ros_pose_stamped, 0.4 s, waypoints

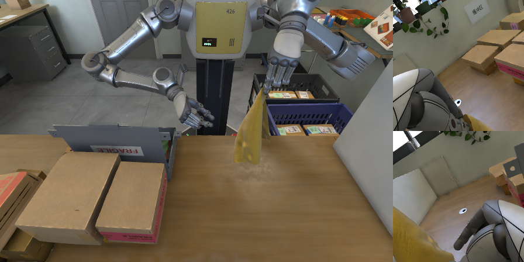R 564 -46 221, 14 87 -47, 99 -16 0, 9, tips 16 32 134, 17 69 136, 7 47 80, -11 43 71. L 615 105 384, 11 -12 -99, -97 22 -13, 0, tips 17 -44 135, 18 -56 136, 7 -48 68, -11 -46 60. Base. Camera 1099 -71 682, -72 -3 -69, -3 100 -1
right_pose: {position: {x: 0.5637, y: -0.0456, z: 0.2211}, orientation: {x: -0.651, y: -0.556, z: -0.392, w: 0.335}}
right_gripper: {position: 0.0092}
right_thumb: {thumb_x: 0.0155, thumb_y: 0.0324, thumb_z: 0.1344}
right_index: {index_x: 0.0166, index_y: 0.0690, index_z: 0.1358}
right_middle: {middle_x: 0.0067, middle_y: 0.0468, middle_z: 0.0803}
right_ring: {ring_x: -0.0108, ring_y: 0.0432, ring_z: 0.0711}
left_pose: {position: {x: 0.6152, y: 0.1052, z: 0.3836}, orientation: {x: -0.619, y: 0.781, z: -0.080, w: 0.006}}
left_gripper: {position: 0.0000}
left_thumb: {thumb_x: 0.0174, thumb_y: -0.0445, thumb_z: 0.1354}
left_index: {index_x: 0.0182, index_y: -0.0555, index_z: 0.1357}
left_middle: {middle_x: 0.0067, middle_y: -0.0483, middle_z: 0.0680}
left_ring: {ring_x: -0.0107, ring_y: -0.0462, ring_z: 0.0602}
base: {forward: 0.0000, left: 0.0000, turn_left: 0.000}

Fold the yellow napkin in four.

right_pose: {position: {x: 0.5639, y: -0.0459, z: 0.2217}, orientation: {x: -0.651, y: -0.556, z: -0.392, w: 0.335}}
right_gripper: {position: 0.0089}
right_thumb: {thumb_x: 0.0154, thumb_y: 0.0325, thumb_z: 0.1344}
right_index: {index_x: 0.0163, index_y: 0.0688, index_z: 0.1357}
right_middle: {middle_x: 0.0065, middle_y: 0.0464, middle_z: 0.0802}
right_ring: {ring_x: -0.0108, ring_y: 0.0429, ring_z: 0.0710}
left_pose: {position: {x: 0.6145, y: 0.1054, z: 0.3832}, orientation: {x: -0.619, y: 0.781, z: -0.081, w: 0.005}}
left_gripper: {position: 0.0001}
left_thumb: {thumb_x: 0.0195, thumb_y: -0.0630, thumb_z: 0.1284}
left_index: {index_x: 0.0208, index_y: -0.0403, index_z: 0.1300}
left_middle: {middle_x: 0.0068, middle_y: -0.0481, middle_z: 0.0682}
left_ring: {ring_x: -0.0107, ring_y: -0.0454, ring_z: 0.0608}
base: {forward: -0.0002, left: 0.0004, turn_left: 0.001}
